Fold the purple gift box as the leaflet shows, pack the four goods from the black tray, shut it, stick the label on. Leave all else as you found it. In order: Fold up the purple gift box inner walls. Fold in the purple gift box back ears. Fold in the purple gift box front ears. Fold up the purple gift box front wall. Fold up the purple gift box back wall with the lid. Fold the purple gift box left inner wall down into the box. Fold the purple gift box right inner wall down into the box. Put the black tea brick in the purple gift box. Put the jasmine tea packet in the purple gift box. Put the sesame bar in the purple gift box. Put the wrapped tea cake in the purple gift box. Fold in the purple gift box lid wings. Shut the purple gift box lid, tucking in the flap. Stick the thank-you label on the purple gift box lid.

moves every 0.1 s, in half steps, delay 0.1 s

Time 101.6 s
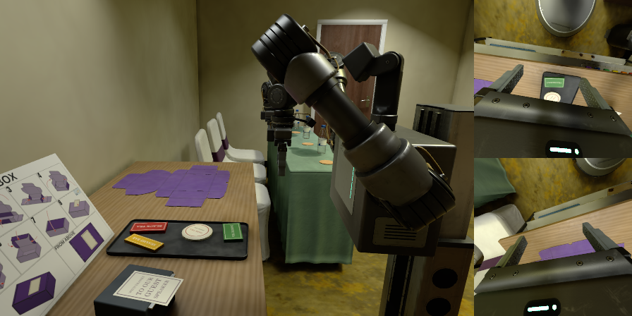C515 R539565586500600500487500401110e601486578 L532565465500600500487500401110e520485403

hold
R500496500 L500496500
R500488500e500490500 L500490500e500490500
R500478500e500478500 L500478500e500478500
R501468498e499466502 L501468498e497466500
R501458498e500458500 L501458498e500458500
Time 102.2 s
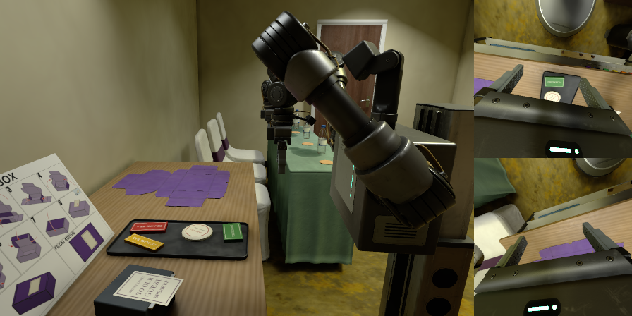C515 R539563586500600500487500401110e601484578 L532563465500600500487500401110e520483403

R501448498e500452497 L501448498e503452500
R500442500e499448494 L500442500e507448498
R500446500e500450497 L500446500e504450498
R500450500e500452497 L500450500e501452498
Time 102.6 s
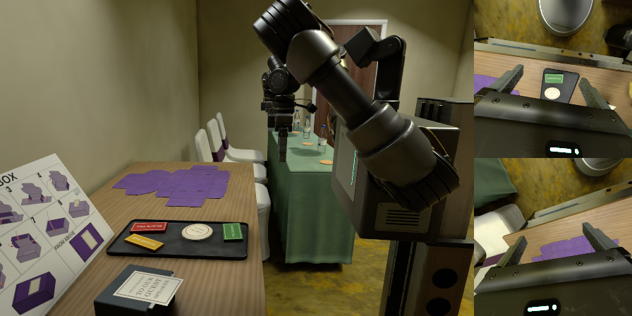C515 R539554586500600500487500401110e602475577 L533553465500600500487500401110e521474403

R500456500e500456500 L500456500e499456502
R500456500e500456500 L500456500e500456500
R500456500e499456502 L500458500e499456502
R500454500e500454500 L500454500e500454500
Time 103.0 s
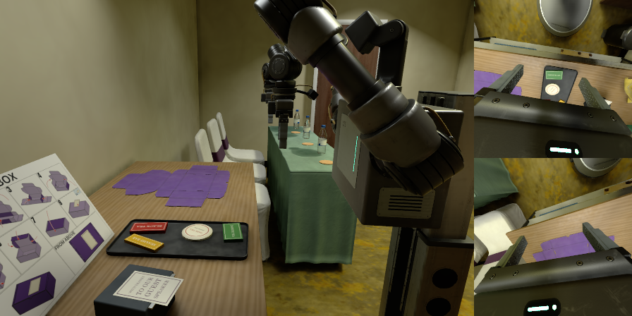C515 R539544586500600500487500401110e602466577 L532544465500600500487500401110e521465403

R501456498e499456502 L501458498e497456500
R501454498e500454500 L501454498e498454499
R498454499e500454500 L500454500e500454500
R500452500e500454500 L498452499e501452498
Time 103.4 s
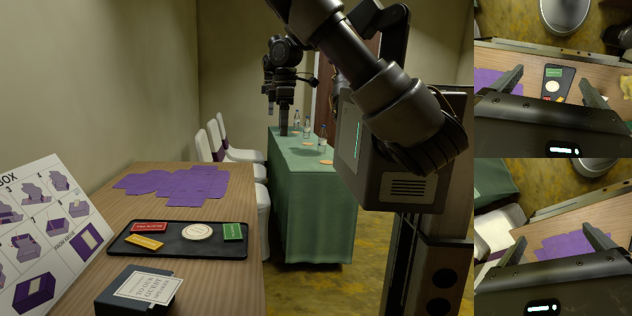C515 R539535586500600500487500401110e602457577 L533535465500600500487500401110e521456403

R500452500e500454500 L498454499e500454500
R501454498e500454500 L500454500e500454500
R501456498e500456500 L500456500e499456502
R500454500e500454500 L500454500e500454500
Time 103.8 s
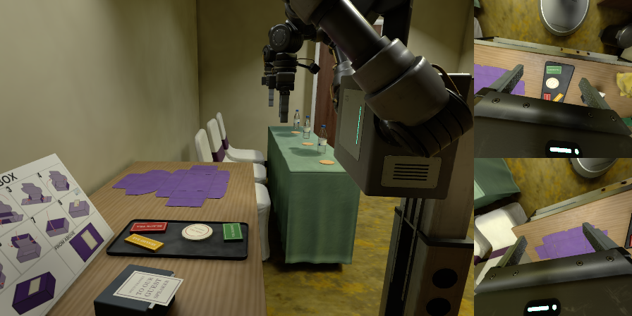C515 R539526586500600500487500401110e602448577 L532526465500600500487500401110e521447402

R500456500e500456500 L501456498e500456500
R500456500e500456500 L501456498e500456500
R500456500e500456500 L500456500e500456500
R500458500e499456502 L500458500e499458502
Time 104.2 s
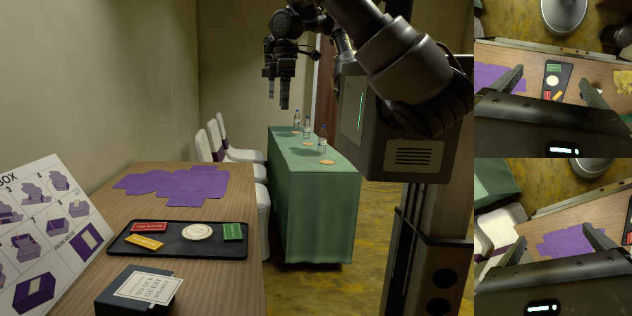C515 R539517586500600500487500401110e602439577 L532517465500600500487500401110e521438402

R500466500e499460504 L500466500e495460504
R501476498e500470507 L500476500e493470502
R498486499 L500486500
R498496499
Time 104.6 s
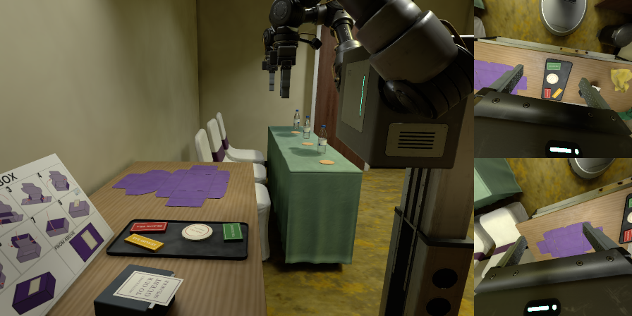C515 R539510586500600500487500401110e601431578 L532510465500600500487500401110e520430403

hold
hold
hold
hold
B500500504
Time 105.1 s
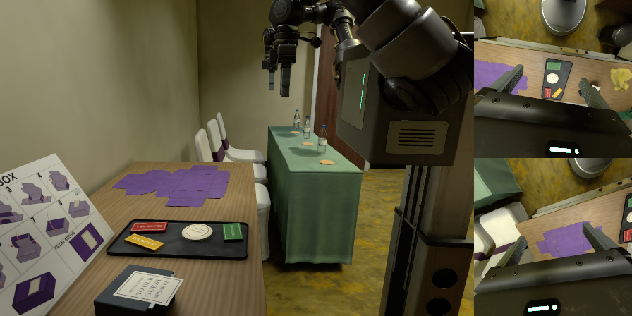C515 R539510586500600500487500401110e601431578 L532510465500600500487500401110e520429403

B500500510
B500500516
B500500522
B500500528
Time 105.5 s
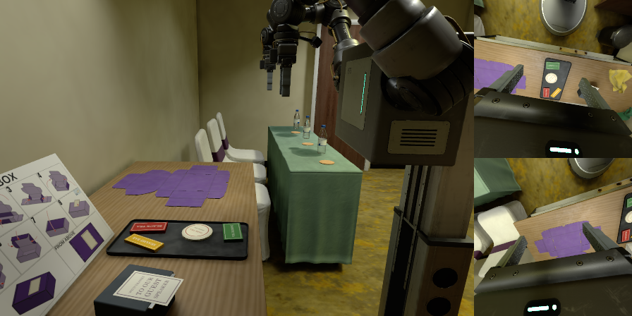C515 R535510584500600500490500401110e598431578 L532510463500600500489500401110e521429401

R500498497 L500500497 B500500535
B500500540
R498498499 B500500545
L500500497 B500500550
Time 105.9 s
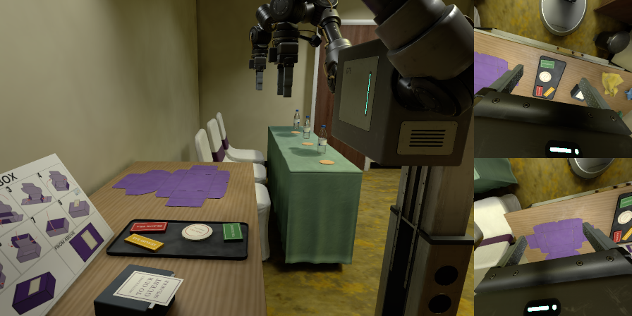C515 R522510576500600500499500400110e585431576 L530510456500600500499500400110e526429392

B500500555
R500500497 B500500560
B500500565
B500500567
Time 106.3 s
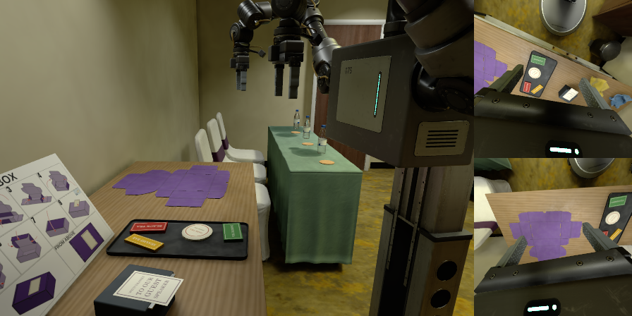C515 R504510563500600500513500401110e564431570 L529510445500600500513500401110e535429379

B500500571
R501498498 B500500575
B500500578
R500498497 B500500580
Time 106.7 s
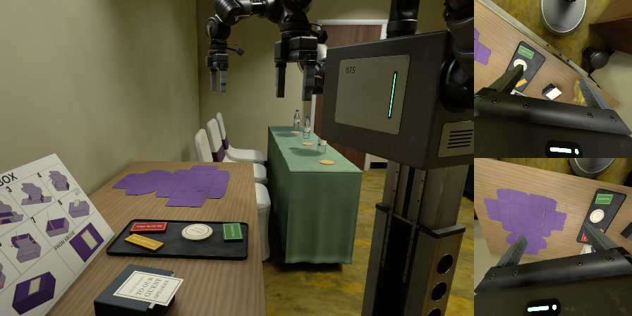C515 R479510535500600500536500407110e538431558 L531510426500600500536500407110e550429365

B500500584
B500500585
B500500587
B500500587
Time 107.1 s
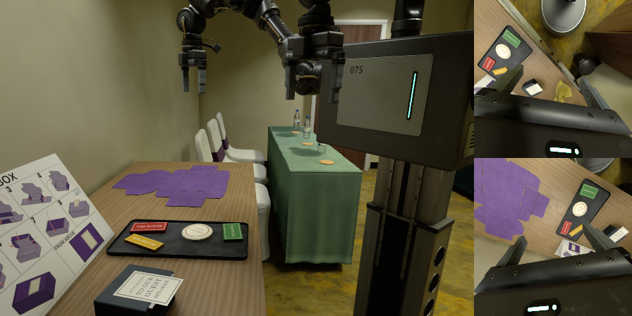C515 R461510501500600500558500418110e512431537 L538510408500600500557500418110e571429354

B500500588
B500500589
B500500588
B500500587
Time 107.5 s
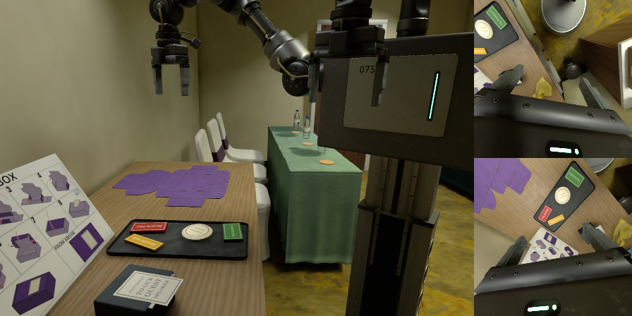C515 R451510461500600500577500436110e491431509 L549510391500600500576500436110e595429347

B500500584
B500500584
B500500580
B500500578
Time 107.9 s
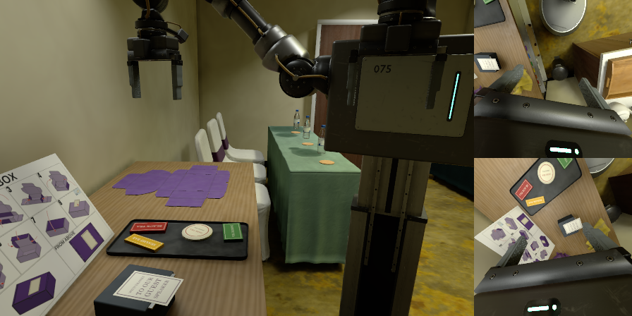C515 R452510421500600500590500457110e479431478 L564510378500600500590500457110e620429347

B500500575
B500500572
B500500568
B500500564
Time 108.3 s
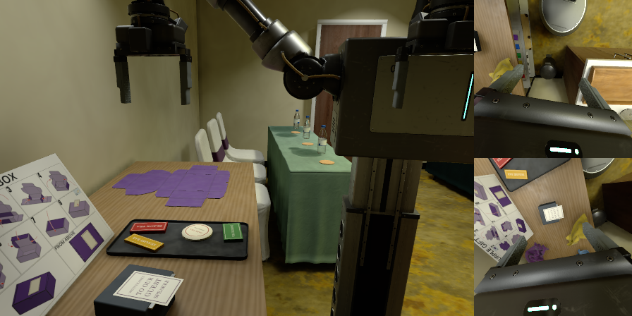C515 R459510390500600500597500476110e474431448 L578510370500600500597500476110e641429352

R500500503 B500500560
B500500555
B500500550
B500500545
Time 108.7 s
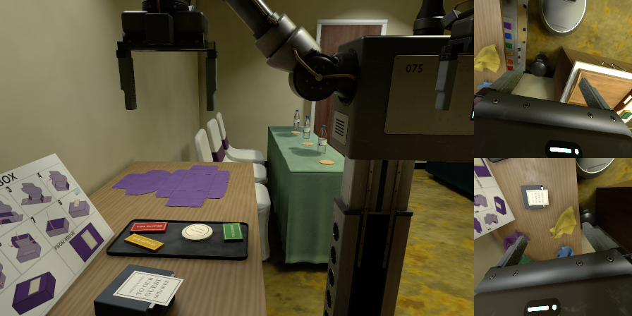C515 R473510361500600500600500496110e475431424 L594510366500600500600500496110e657429359

R499500502 B500500539
B500500533
B500500528
R499498502 B500500522
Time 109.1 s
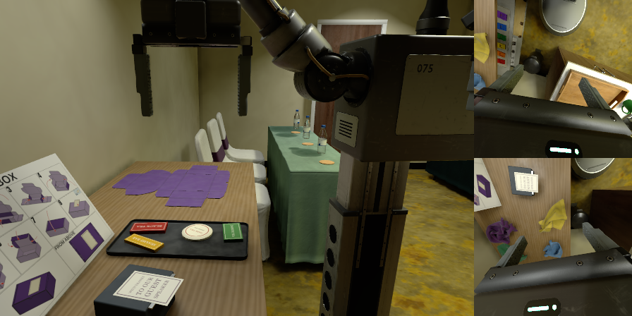C515 R484510346500600500600500508110e479431408 L604510365500600500600500508110e667429366

B500500516
R498500503 L497500500 B500500509
R498500503 B499500504
B494500500
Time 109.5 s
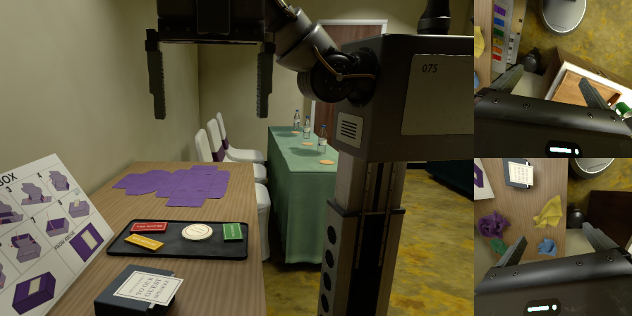C515 R489510339500600500599500513110e481431402 L608510365500600500599500513110e671429369

B485500500
L501498506 B474500499
B464500500
B455500500
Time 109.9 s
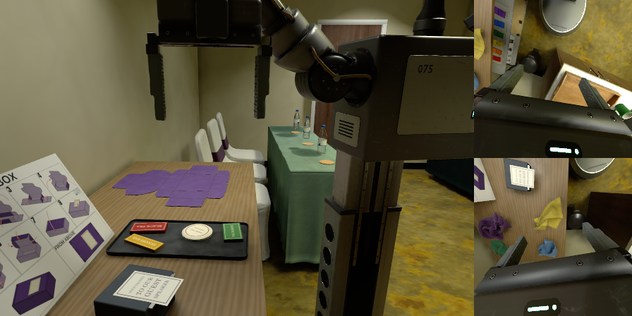C515 R488510344500600501599500513110e480431408 L607510369500600501599500513110e670430375

B448500500
B441500499
B437500500
B432500500
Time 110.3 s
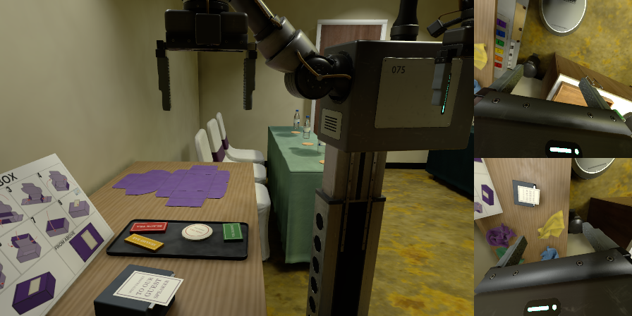C515 R485510367500600500599500513110e477431429 L604510392500600500599500513110e667429396

B431500500
B430500500
B432500500
B435500500
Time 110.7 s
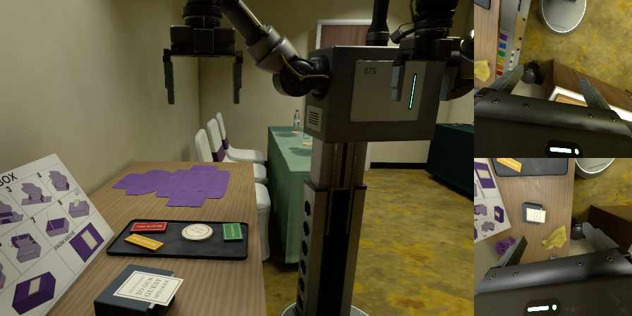C515 R481510396500600500599500513110e473431458 L600510421500600500599500513110e663429425

B440500500
B448500500
B455500500
B463500500
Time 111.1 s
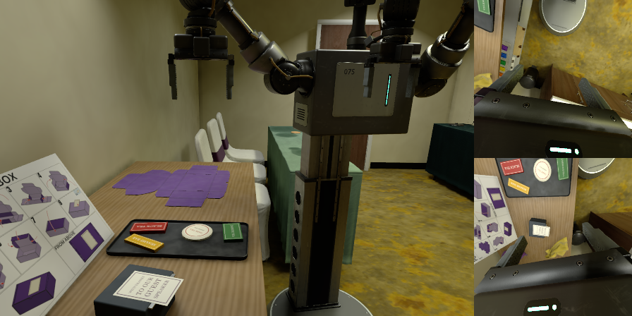C515 R478510422500600500599500513110e470431483 L596509447500600500599500513110e660429450

B473500500
B484500500
B493500499
B499500496
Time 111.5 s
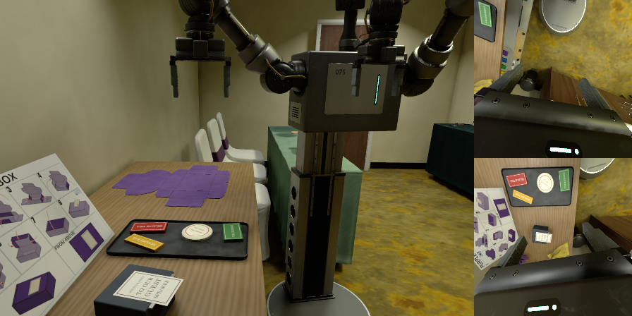C515 R476510434500600500599500513110e468431496 L595509459500600500599500513110e658429463

B501500491
B501500485
B500500479
B500500473
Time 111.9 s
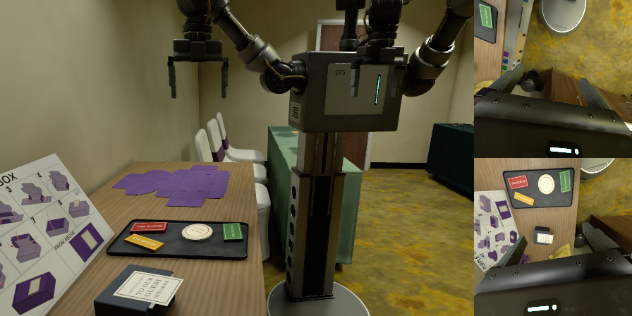C515 R475510435500600500599500512110e467431499 L594510458500600500599500511110e656429461

B500500468
R499500502 L498500499 B500500463
B500500457
B500500453
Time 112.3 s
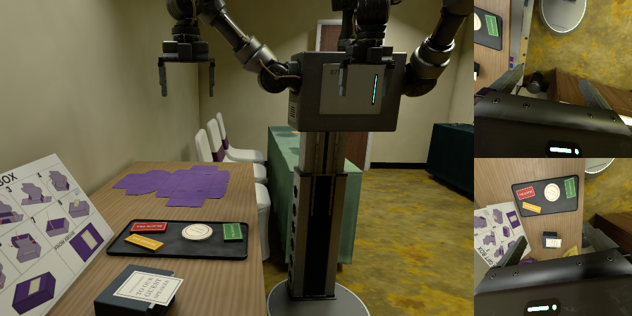C515 R465510448500600500600500502110e464431511 L586510459500600500600500502110e649429456

B500500446
B500500442
B500500438
B500500434
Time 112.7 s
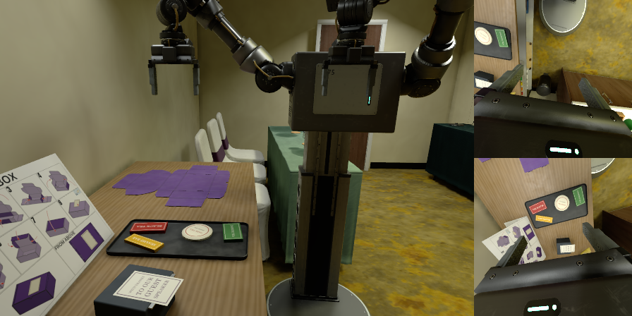C515 R453510469500600500599500486110e461431532 L574510462500600500599500486110e636429449

B500500431
R502500501 B500500426
R500500503 L500500503 B500500424
B500500420
